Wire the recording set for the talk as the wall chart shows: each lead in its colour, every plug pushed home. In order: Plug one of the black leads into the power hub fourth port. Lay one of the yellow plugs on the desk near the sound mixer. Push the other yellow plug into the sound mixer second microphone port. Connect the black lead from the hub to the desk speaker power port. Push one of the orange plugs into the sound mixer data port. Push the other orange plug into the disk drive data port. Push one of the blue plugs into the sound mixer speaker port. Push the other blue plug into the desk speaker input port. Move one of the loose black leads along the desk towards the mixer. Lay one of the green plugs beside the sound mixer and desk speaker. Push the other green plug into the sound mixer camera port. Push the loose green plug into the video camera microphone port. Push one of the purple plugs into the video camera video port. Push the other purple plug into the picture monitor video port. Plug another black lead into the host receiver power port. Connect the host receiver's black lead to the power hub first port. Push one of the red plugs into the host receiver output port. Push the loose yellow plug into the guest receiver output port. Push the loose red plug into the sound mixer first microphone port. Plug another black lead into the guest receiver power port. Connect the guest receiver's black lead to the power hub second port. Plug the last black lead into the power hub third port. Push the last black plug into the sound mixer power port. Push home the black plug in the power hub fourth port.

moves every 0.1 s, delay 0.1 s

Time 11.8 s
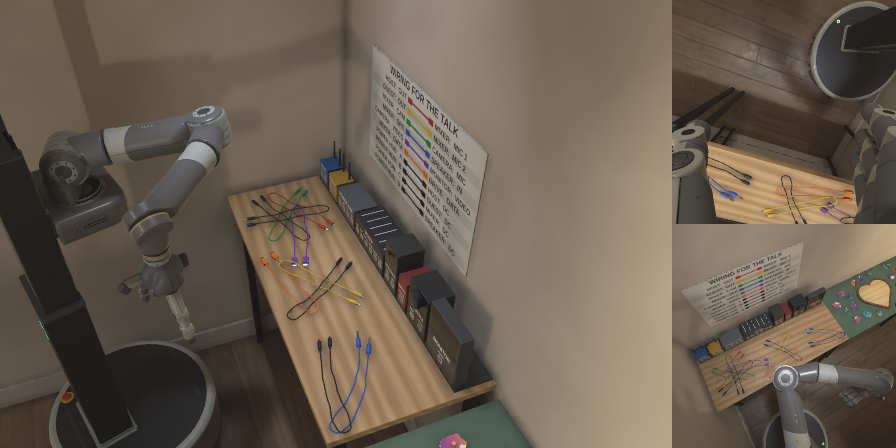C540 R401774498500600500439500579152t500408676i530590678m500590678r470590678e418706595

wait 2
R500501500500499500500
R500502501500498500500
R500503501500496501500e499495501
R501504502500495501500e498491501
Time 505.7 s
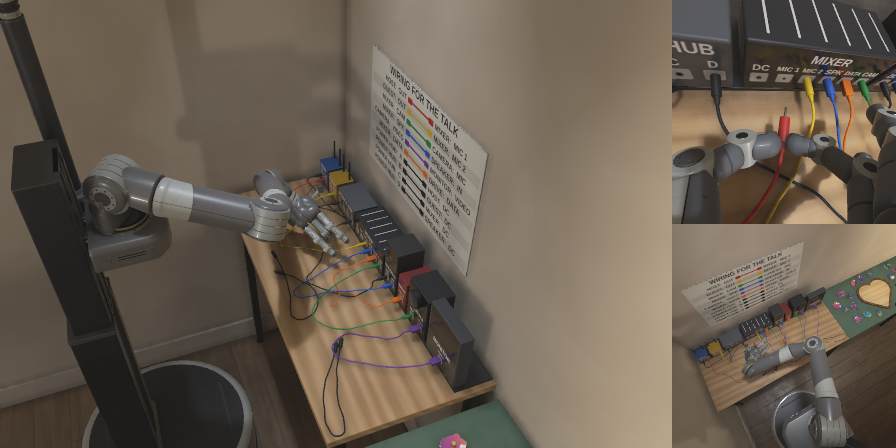C540 R500830633573568496521473406004t500485659i530594677m500512661r470594676e457744546

R522511498500492500500e500496491
R519512500e500500499
R511507500e500501502
R504502500e500500501
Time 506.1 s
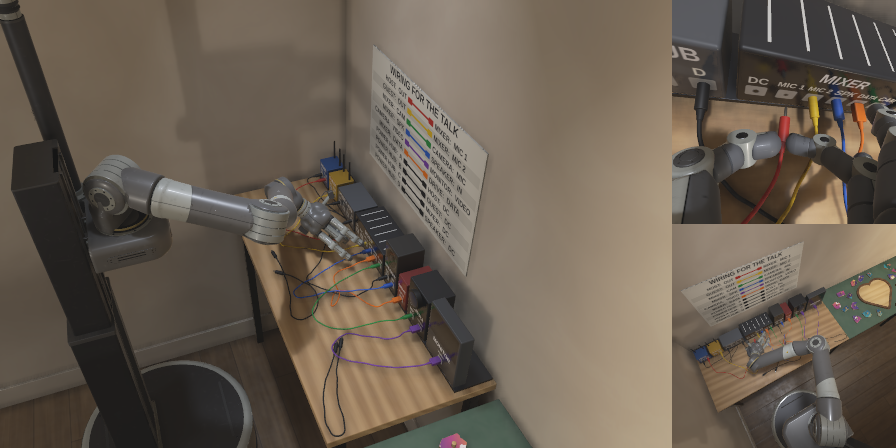C540 R507834633573568501527472408004t500485659i530594677m500512661r470594676e457743544

Rt500516489m500473481e499502498
Rt500513492i500497501m500478486r500497501
Rt500510494i500496501m500483490r500495502
R500500500500499500500t500509494i500498501m500485491r500498501
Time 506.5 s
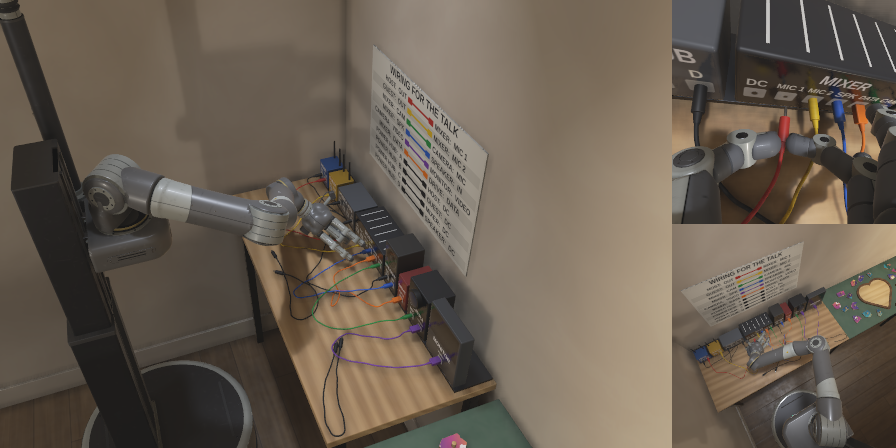C540 R508834633573568501527472408004t500485659i530593677m500512661r470593677e456743544

R504500500500496501500i500501500r500501500
R508500499499494502500i500502499
R507500500499496502500t500510494i500502499m500484490r500502499
R505500502500498501500t500509494i500501499
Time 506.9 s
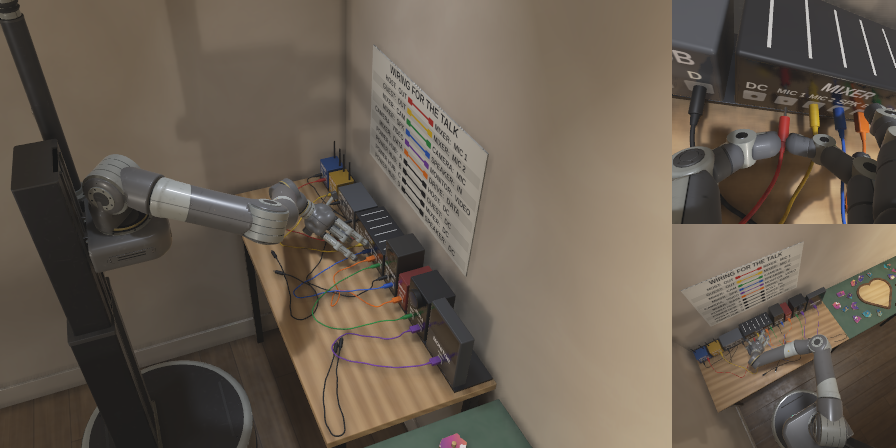C540 R510834633572569505533472410004t500485659i530593677m500512661r470593677e457741542

R505500503m500485491
R506500502r500501500
R504499501i500501500
Rt500510494m500484490
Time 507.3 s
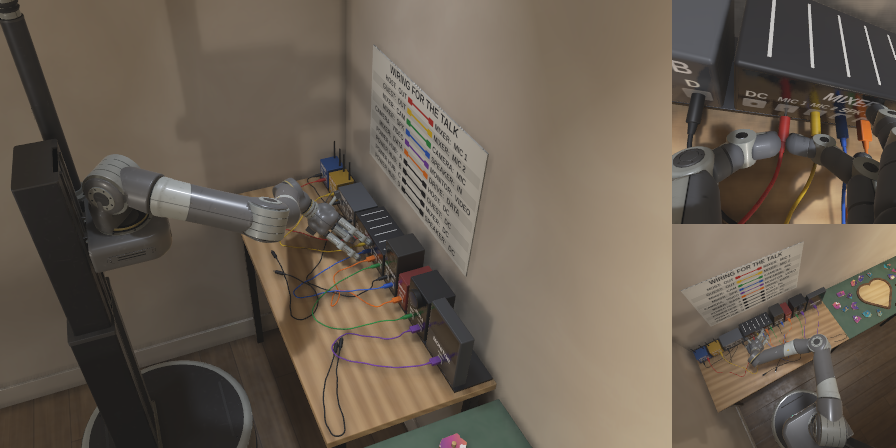C540 R512834634571570505534472410004t500485659i530594676m500512661r470594676e457740543

Rt500512493m500481488
R502500500t500513491m500479486
R502500500500500500500t500516490m500475483
R503500499500502500500t500517489m500473481
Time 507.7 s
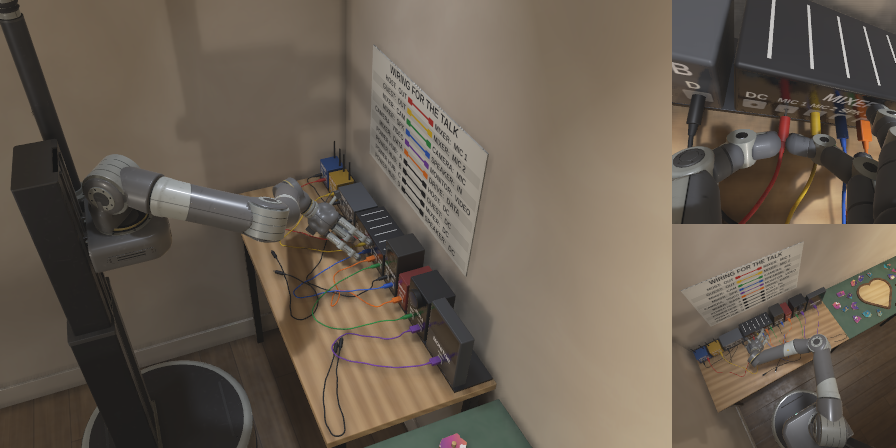C540 R512834634572570505533473410004t500485659i530594677m500512661r470594676e457740543

R503499499500503500500t500518488m500472480
R504499499500504500500
R505499500500504500500
R506499500500503500500
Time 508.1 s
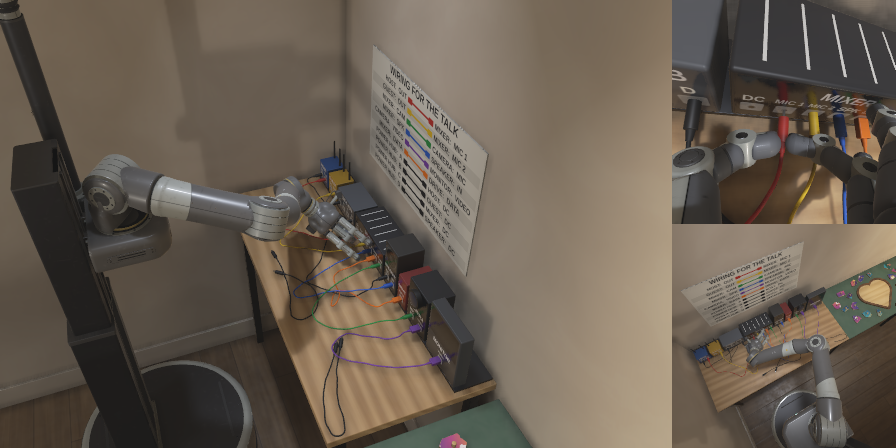C540 R512834634571570502529473408004t500485659i530594677m500511662r470594676e457741545

R507498499
R507499498
R507500498
R507501499
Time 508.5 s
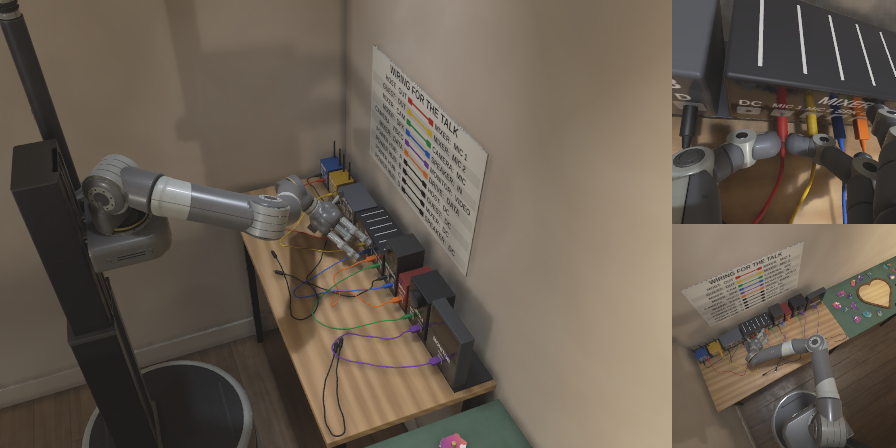C540 R514834634571570501528473408004t500485659i530594677m500511662r470594676e457741545

R506501500
R506500501
R507499501
R507498500
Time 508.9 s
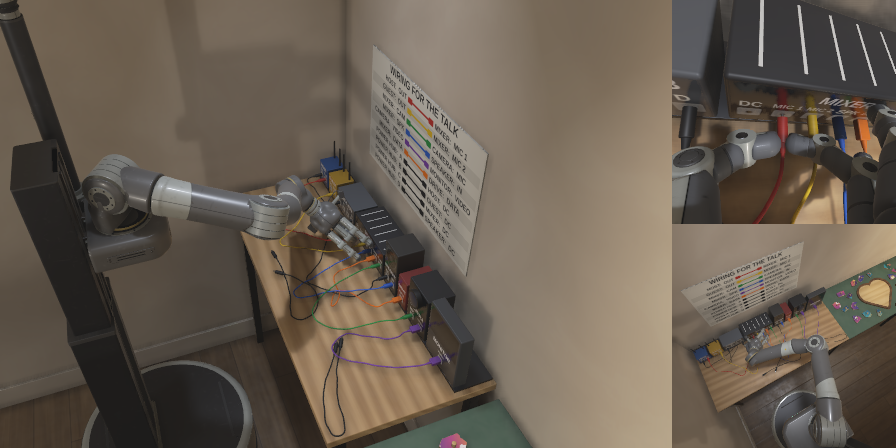C540 R514834634571570501527473408004t500485659i530595676m500511662r470594676e457741546

R508498499
R510499499500501499500e500502502
R511500499500503499500e500504505
R511500500500503500500e500503505
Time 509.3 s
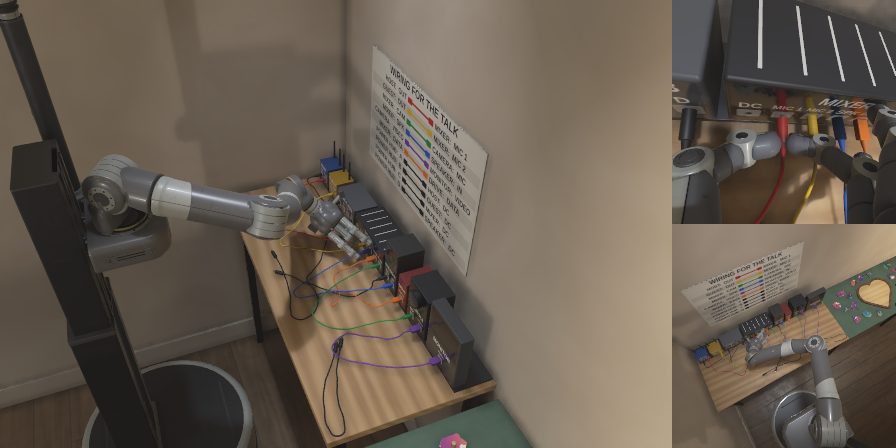C540 R514834634572570500526473407004t500485659i530595676m500512662r470594676e457741546

R510499501499503500500e500502506
R506499501
R503499500
R502499500
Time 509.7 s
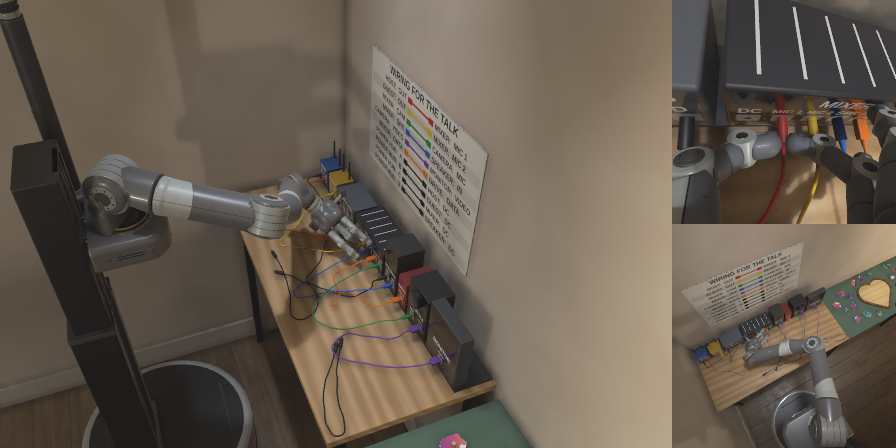C540 R515835635571570496522472407004t500485659i530595676m500512662r470594676e457743549

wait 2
R501499500
R499500500t500514492m500478485
Rt500505498m500492496
Rt500499500m500501500
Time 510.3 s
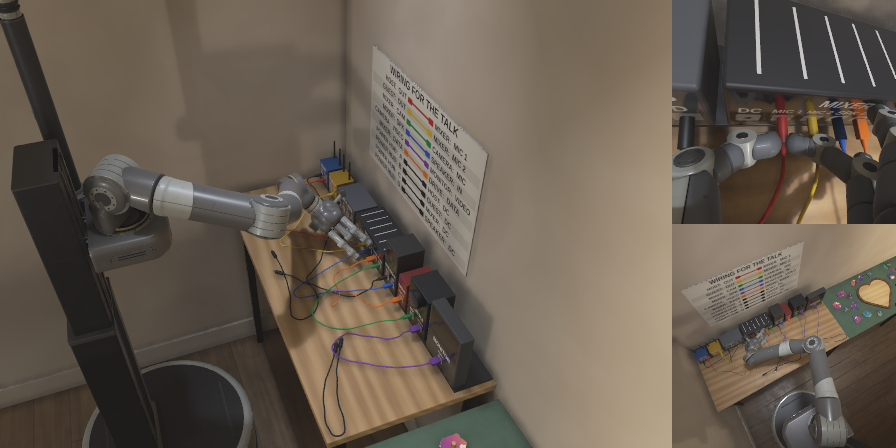C540 R515835635572570497522472407004t500485659i530595676m500512662r470594676e457743549

Rt500497500m500502500
Rt500496500m500504500
Rt500495500m500505500
Rt500496499i500512493m500506499r500515492
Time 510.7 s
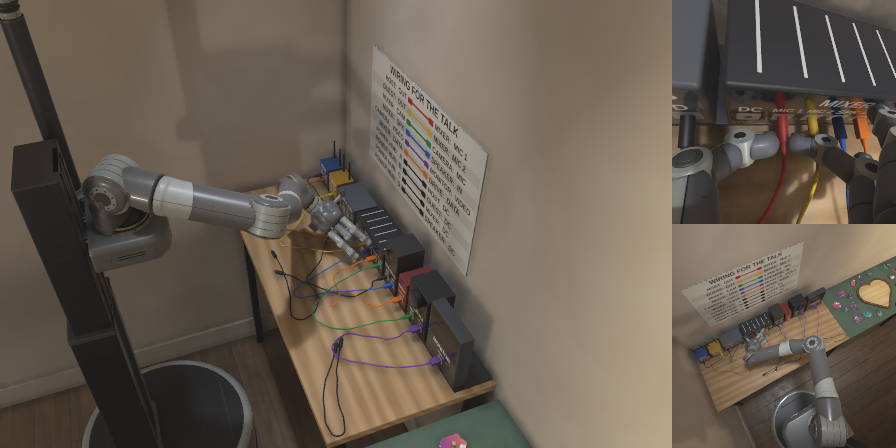C540 R515835635572570497523472407009t500482659i530595676m500514662r470594676e457743549

Rt500498499i500515492m500504498r500520489
Ri500526483m500502498r500523485
Rm500500499r500516489
Rr500511492
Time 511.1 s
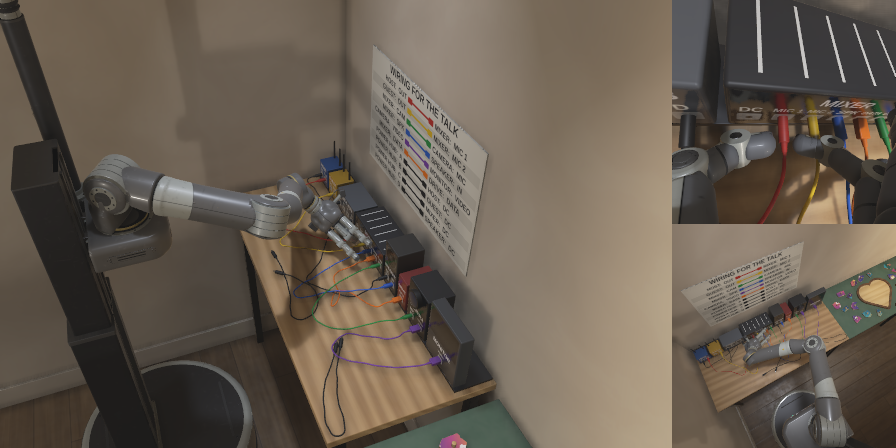C540 R514835635572570497523472407016t500480658i530616664m500519660r470616664e457743549

Ri500505496r500506495
Ri500503498
Rr500502498
hold
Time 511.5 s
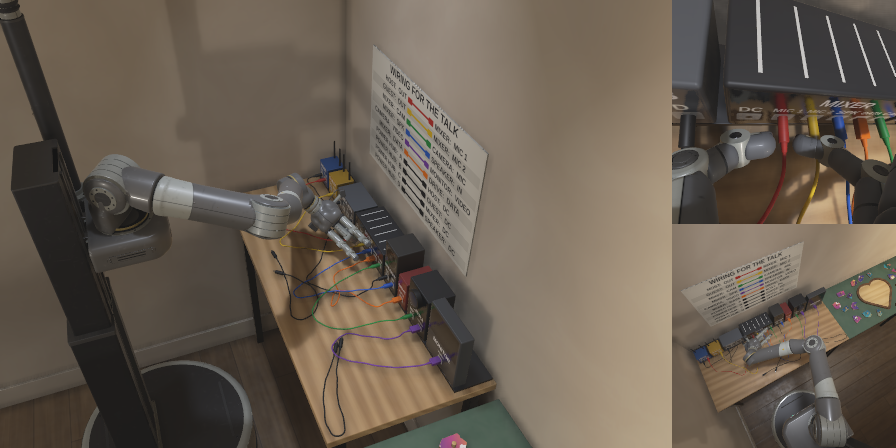C540 R515835635572570497523472407016t500479658i530624657m500518660r470622660e457743549

R499498499i500501499r500504496
R495491497500499500500i500502498
R489484495501496500500
R481483491502488500500e498485467
